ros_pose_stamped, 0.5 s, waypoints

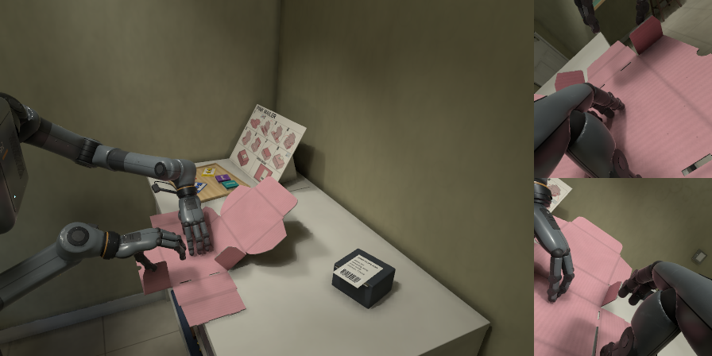R 425 -147 92, 53 4 -85, 85 -9 52, 66, tips 17 5 123, 27 88 125, 6 88 125, -16 88 121. L 522 13 17, 2 -3 -100, -2 100 -3, 96, tips 17 11 122, 29 -106 124, 6 -107 124, -18 -107 121. Base. Camera 327 -946 681, 39 82 -42, 91 -41 3
right_pose: {position: {x: 0.4247, y: -0.1469, z: 0.0917}, orientation: {x: 0.706, y: 0.653, z: 0.217, w: 0.169}}
right_gripper: {position: 0.0664}
right_thumb: {thumb_x: 0.0168, thumb_y: 0.0052, thumb_z: 0.1232}
right_index: {index_x: 0.0273, index_y: 0.0880, index_z: 0.1245}
right_middle: {middle_x: 0.0056, middle_y: 0.0883, middle_z: 0.1246}
right_ring: {ring_x: -0.0163, ring_y: 0.0880, ring_z: 0.1211}
left_pose: {position: {x: 0.5220, y: 0.0125, z: 0.0166}, orientation: {x: -0.011, y: 1.000, z: -0.013, w: 0.009}}
left_gripper: {position: 0.0960}
left_thumb: {thumb_x: 0.0171, thumb_y: 0.0105, thumb_z: 0.1216}
left_index: {index_x: 0.0290, index_y: -0.1057, index_z: 0.1235}
left_middle: {middle_x: 0.0056, middle_y: -0.1072, middle_z: 0.1245}
left_ring: {ring_x: -0.0180, ring_y: -0.1072, ring_z: 0.1207}
base: {forward: 0.0000, left: 0.0000, turn_left: 0.000}

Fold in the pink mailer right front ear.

right_pose: {position: {x: 0.4553, y: -0.1614, z: 0.1189}, orientation: {x: 0.634, y: 0.746, z: 0.162, w: 0.124}}
right_gripper: {position: 0.0699}
right_thumb: {thumb_x: 0.0169, thumb_y: 0.0030, thumb_z: 0.1231}
right_index: {index_x: 0.0270, index_y: 0.0900, index_z: 0.1244}
right_middle: {middle_x: 0.0056, middle_y: 0.0903, middle_z: 0.1245}
right_ring: {ring_x: -0.0160, ring_y: 0.0901, ring_z: 0.1211}
left_pose: {position: {x: 0.5212, y: 0.0172, z: 0.0073}, orientation: {x: -0.013, y: 1.000, z: 0.006, w: -0.001}}
left_thumb: {thumb_x: 0.0172, thumb_y: 0.0082, thumb_z: 0.1222}
left_index: {index_x: 0.0293, index_y: -0.1066, index_z: 0.1236}
left_middle: {middle_x: 0.0056, middle_y: -0.1040, middle_z: 0.1265}
left_ring: {ring_x: -0.0183, ring_y: -0.1071, ring_z: 0.1207}
base: {forward: 0.0002, left: 0.0000, turn_left: 0.001}
